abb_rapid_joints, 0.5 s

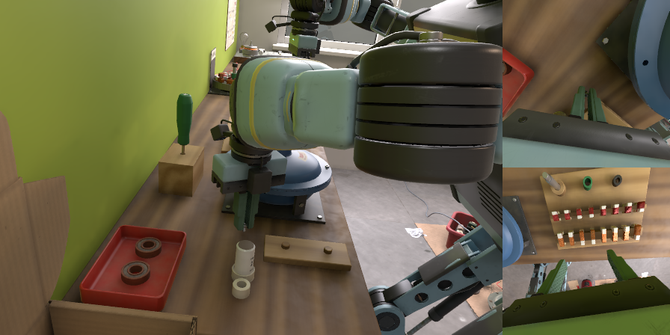R joints 150 72 -108 125 -76 93 42, 399 -335 183, 0 0 -100, 16 -99 0, 75. L joints 123 33 -106 104 -90 75 10, 494 136 34, 1 -1 -100, -87 -50 0, 8. Torso joints 377. Base. Camera 484 689 387, 1 -91 -42, -99 -5 9
T_ROB_R: MoveAbsJ [149.5,71.7,-108.4,124.7,-76.1,93.4,42.5], vmax, fine, tool0;
T_ROB_R: g_MoveTo 74.8;
T_ROB_L: MoveAbsJ [123.0,32.9,-106.2,103.7,-90.5,74.9,10.5], vmax, fine, tool0;
T_ROB_L: g_MoveTo 7.7;
Set_torso [376.8];
Set_base [0.0,0.0,0.0];

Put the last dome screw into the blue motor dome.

T_ROB_R: MoveAbsJ [149.8,71.7,-108.2,124.7,-75.9,93.6,42.5], vmax, fine, tool0;
T_ROB_L: MoveAbsJ [131.3,30.2,-101.8,103.6,-81.5,81.5,23.1], vmax, fine, tool0;
T_ROB_L: g_MoveTo 0.0;
Set_torso [375.1];
